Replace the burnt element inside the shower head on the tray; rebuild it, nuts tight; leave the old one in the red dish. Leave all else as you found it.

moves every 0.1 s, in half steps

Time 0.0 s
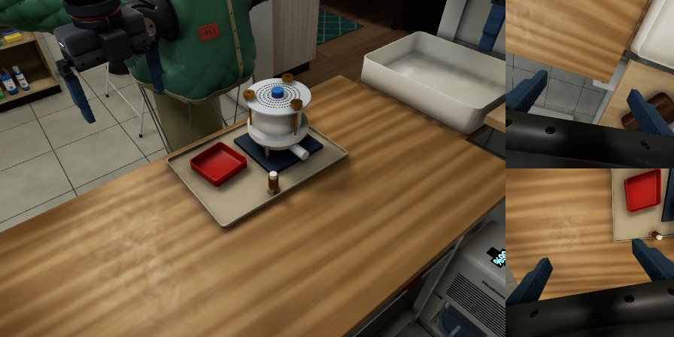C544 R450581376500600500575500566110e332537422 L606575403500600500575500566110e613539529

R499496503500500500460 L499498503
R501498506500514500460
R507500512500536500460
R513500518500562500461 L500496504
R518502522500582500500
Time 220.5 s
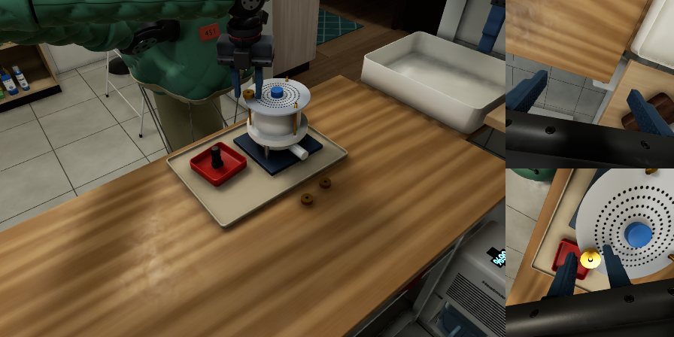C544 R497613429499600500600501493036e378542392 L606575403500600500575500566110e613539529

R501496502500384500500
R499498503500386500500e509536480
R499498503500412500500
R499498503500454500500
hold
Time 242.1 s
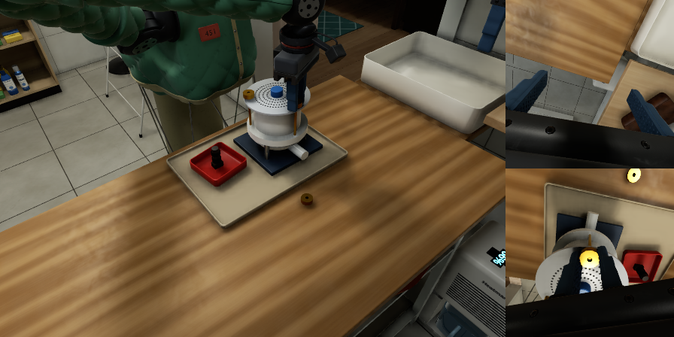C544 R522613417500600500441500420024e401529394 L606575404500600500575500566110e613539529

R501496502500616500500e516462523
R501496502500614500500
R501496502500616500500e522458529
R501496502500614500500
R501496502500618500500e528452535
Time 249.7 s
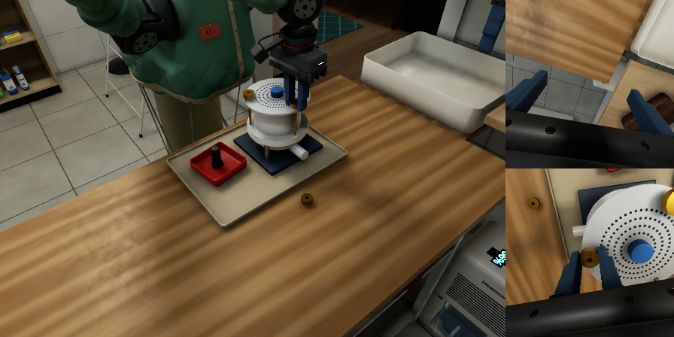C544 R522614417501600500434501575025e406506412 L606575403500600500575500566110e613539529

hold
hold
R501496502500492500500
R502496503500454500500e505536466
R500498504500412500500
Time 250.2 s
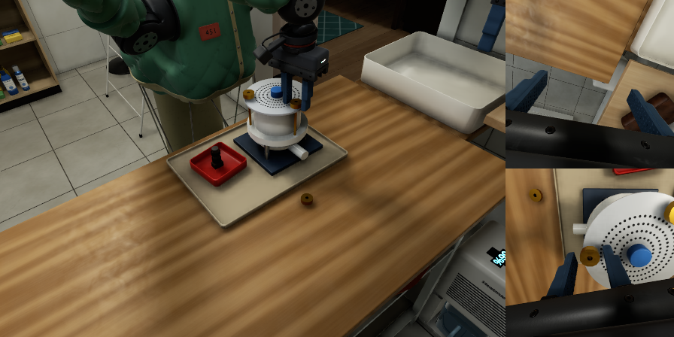C544 R522613417501600500419501558037e405508410 L607575404500600500575500566110e613539529

R499500503500388500500e496568444
R498498501500384500500
R499496503500386500500e500562453
R500496504499384498500
R500498504499386498500e506558459
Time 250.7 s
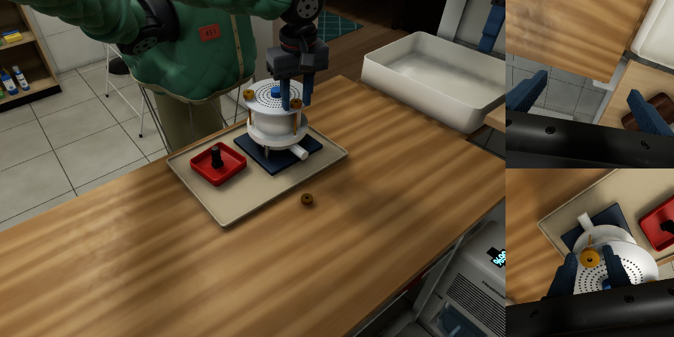C544 R522613417501600500409501460037e401523398 L606575403500600500575500566110e613539529

R500498504500384500500
R499498503500384500500e509554464
R499498503500386500500e508552467
R499498503500384500500
R502496503500382500500e512546474
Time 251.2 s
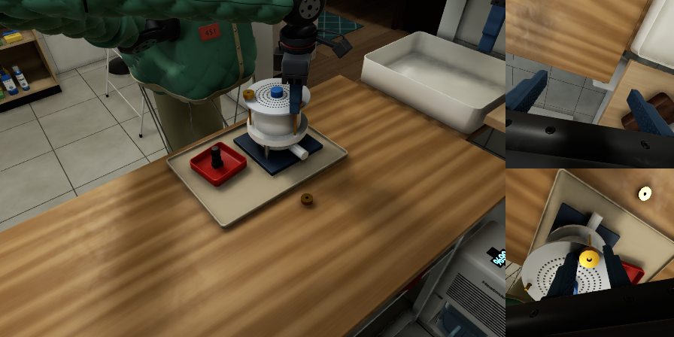C544 R522614417500600501489501401037e400535391 L606575403500600500575500566110e613539529

R500496504500386500500
R499498503500384500500e511546475
R499498503500384500500
R499498503500384500500e513542478
R502498503500386500500
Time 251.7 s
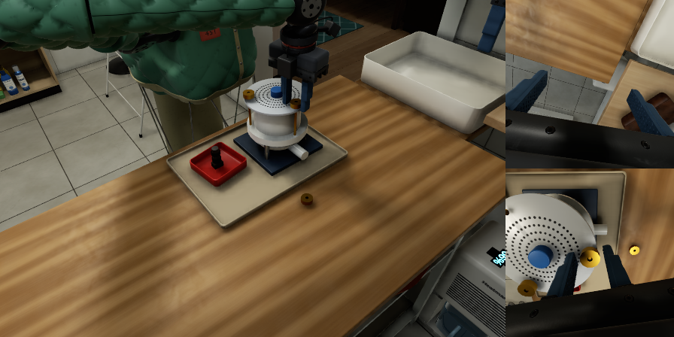C544 R522613417499600500581501441037e400544386 L606575404500600500575500566110e613539529

R499498503500384500500e512542481
R499496503500384500500
R499496503500386500500e510538482
R502496503500384500500
R499500503500394500500e512536486
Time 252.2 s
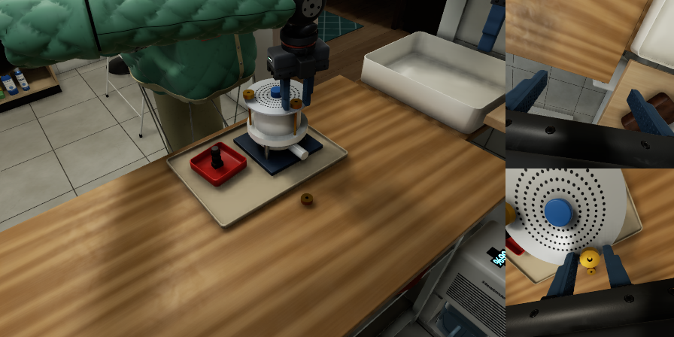C544 R522613417499600500592501540037e401552383 L606575403500600500575500566110e613539529

R499498503500430500500
R501498502500472500500
R502494503
R500496504
hold
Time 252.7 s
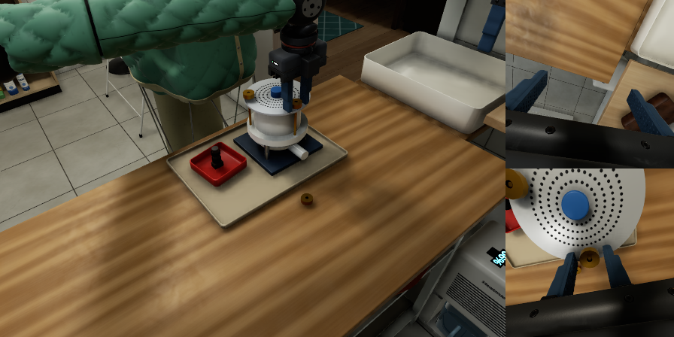C544 R522614417500600500581501558037e401554382 L606575404500600500575500566110e613539529

hold
R501496502500500500477
hold
hold
hold
R499498503500526500500
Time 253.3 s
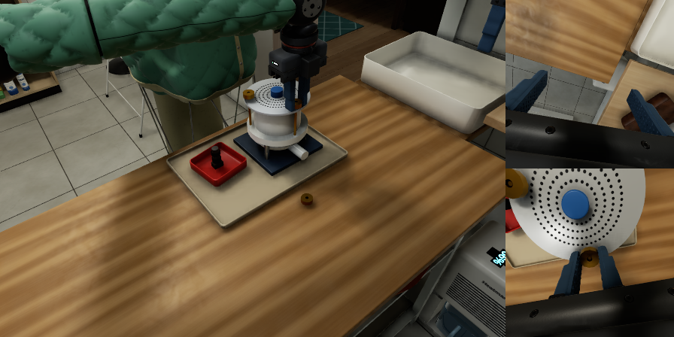C544 R522614417500600500581500559024e401554382 L606575403500600500575500566110e613539529

R499498503500570500500e507490503
R499498503500602500500e508484505
R500498504500614500500e509480506
R500498504498616501500e510476508
R500498504500616500500
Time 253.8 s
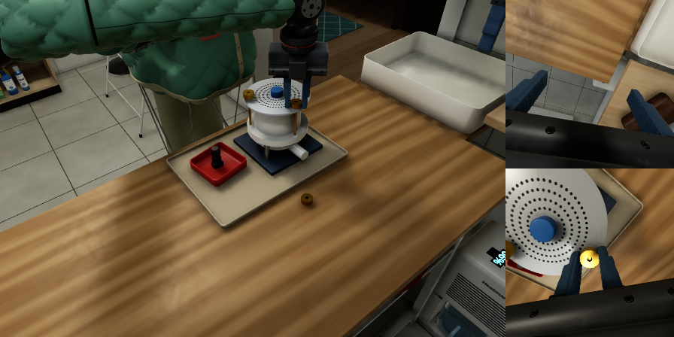C544 R522614417500600500598500479024e401549384 L606575404500600500575500566110e613539529

R499496503500616500500e509474511
R499496503500618500500e509476511
R499496503500616500500
R500496504500614500500e510472513
R500496504501616502500
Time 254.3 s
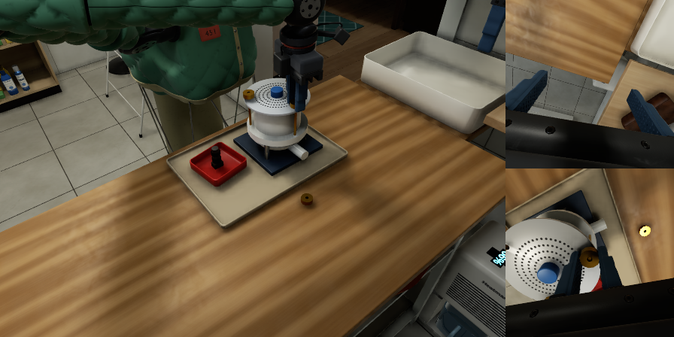C544 R522614417500600500531500405024e400540388 L606575404500600500575500566110e613539529

R500496504501618502500e513470513
R500496504500614500500
R499496503500614500500e512470516
R499496503500614500500
R499496503500616500500e517464520
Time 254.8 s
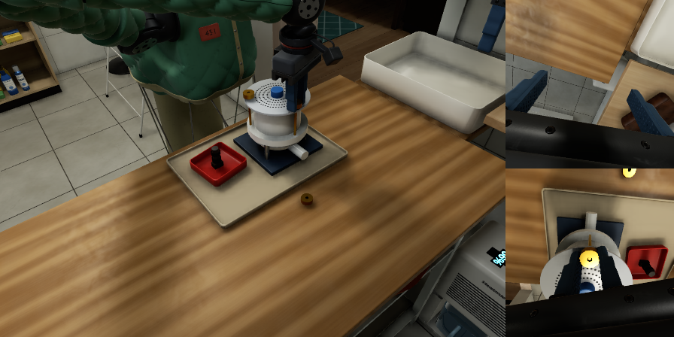C544 R522614417501600501433501426024e400529394 L606575404500600500575500566110e613539529

R501496502500616500500e518462522
R501496502500616500500
R501496502500616500500e523456530
R501496502500616500500e523456530
R499496503500616500500e528454535
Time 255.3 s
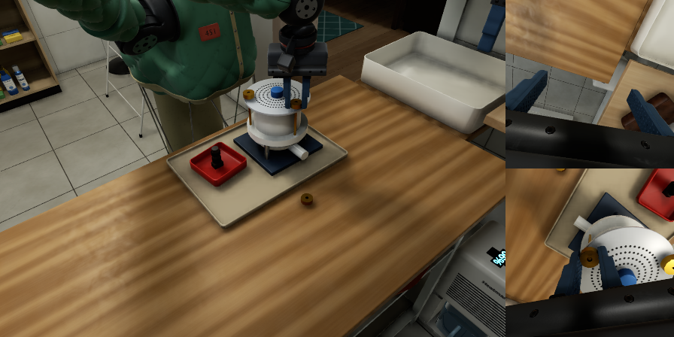C544 R522614417501600500402501521024e402517403 L606575404500600500575500566110e613539529

R499496503498618501500
R499496503498592501500e531460532
R501496502500550500500
hold
R498496501500504500500
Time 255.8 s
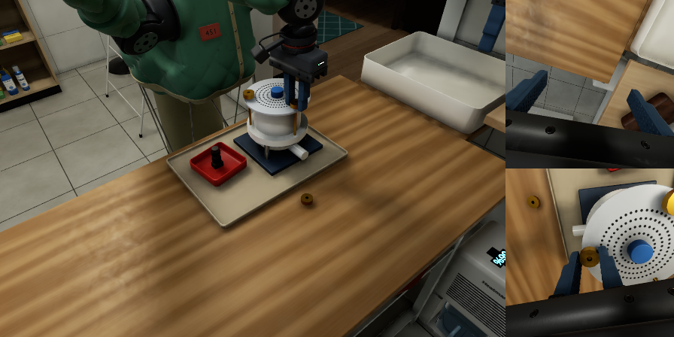C544 R522614417501600500433501574025e405508410 L607575404500600500575500566110e613539529

hold
R499496503500502500522
hold
hold
hold
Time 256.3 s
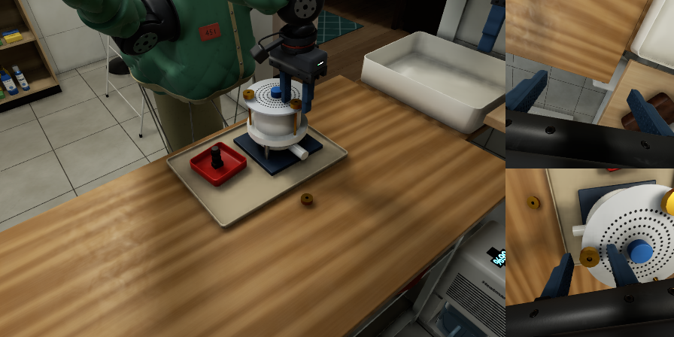C544 R522614417501600500433501575047e405508410 L606575403500600500575500566110e613539529

hold
hold
R501488502e512512488
R501472502e500524477
R500462496498486501500e488554453
R500462481500460500500e485574441
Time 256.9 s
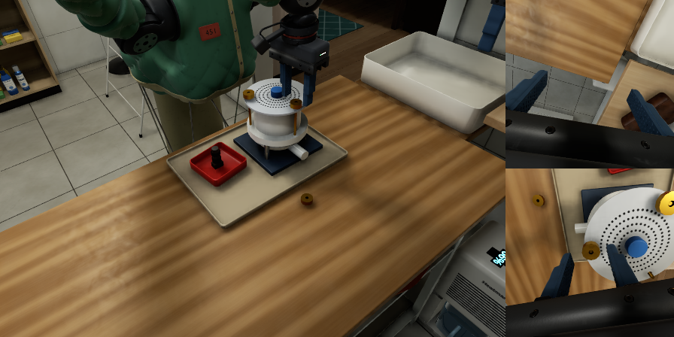C544 R522608416500600499428501570047e402513406 L607575404500600500575500566110e613539529

R504470460500432500500e492572444
R507480438500412500500e498568450
R508496428500402500500e504566453
R509518429500404500500e511566456
R510532431500406500500e518556464
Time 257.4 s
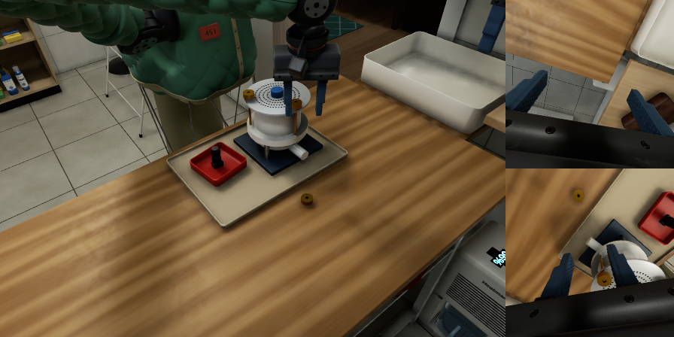C544 R524608399500600501400500497047e399529394 L606575403500600500575500566110e613539529

R507554435499404498500e520556464
R508572439499398498500e523564460
R505590450497392499500e524576458
R504604460497386499500e526584458
R503602477500388500500e525576464
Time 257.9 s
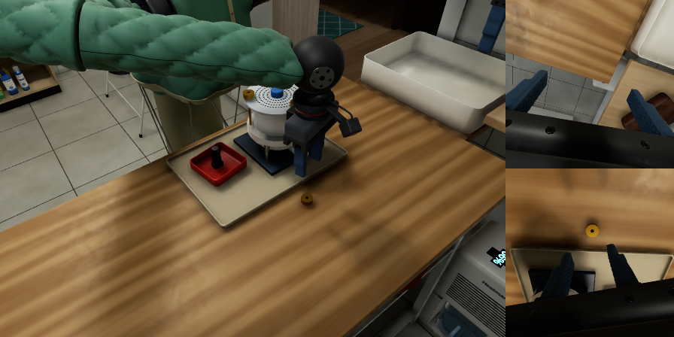C544 R525631385500600501445501416047e401546385 L606575403500600500575500566110e613539529

R501596490500388500500e524568469
R501576497499400498500e527534483
R500554500499418498500e531498498
R501524502499448498500e527488502
R499508503
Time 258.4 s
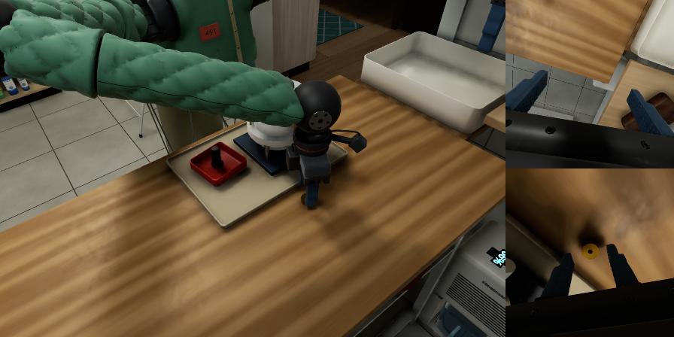C544 R526646383500600501511501401047e405551383 L606575404500600500575500566110e613539530

R499500503500496500500
hold
hold
R499504503
R499514503
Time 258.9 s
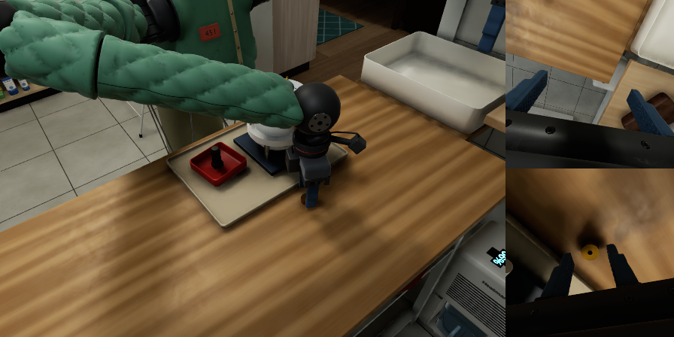C544 R525648383500600501513501401047e405551383 L606575404500600500575500566110e613539529

R499520503
R501518502
R501510502
hold
R499496503
hold
R499496503500500500467
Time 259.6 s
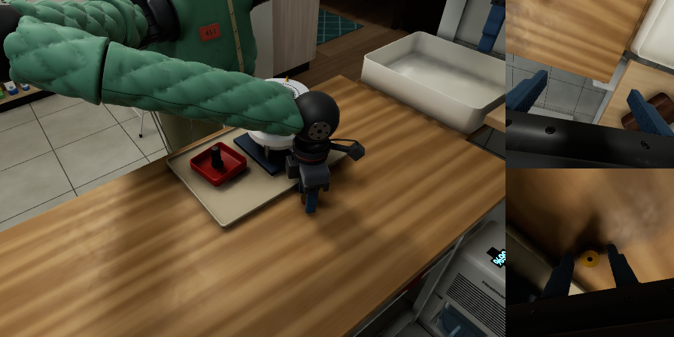C544 R526651383500600501513501401047e406553382 L606575404500600500575500566110e613539529

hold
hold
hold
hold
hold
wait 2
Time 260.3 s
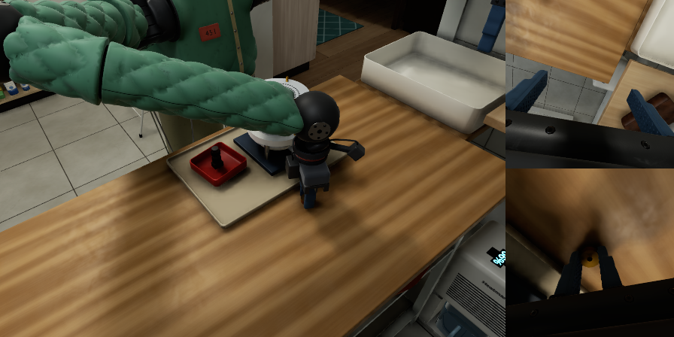C544 R526651383500600501513501401024e406553382 L606575404500600500575500566110e613539529

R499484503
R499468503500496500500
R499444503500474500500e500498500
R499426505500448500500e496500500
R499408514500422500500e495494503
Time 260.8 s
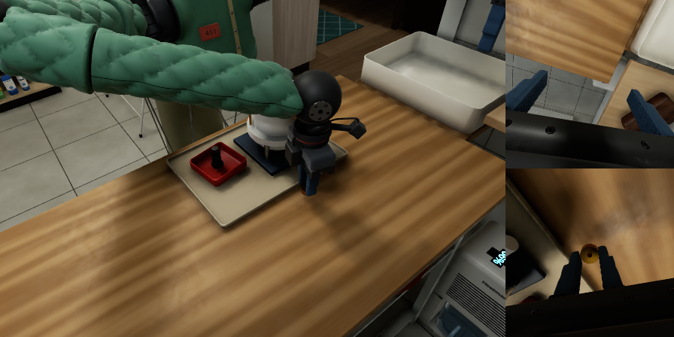C544 R525639384500600501538501407025e403551383 L606575404500600500575500566110e613539529

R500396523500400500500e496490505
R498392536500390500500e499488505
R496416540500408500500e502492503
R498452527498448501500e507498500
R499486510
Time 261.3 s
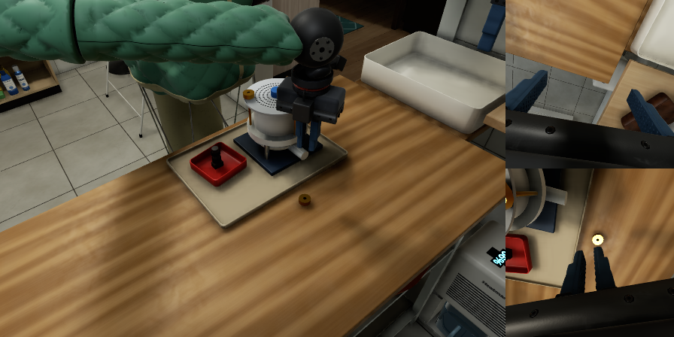C544 R525620391499600500589500455014e400547385 L606575404500600500575500566110e613539529

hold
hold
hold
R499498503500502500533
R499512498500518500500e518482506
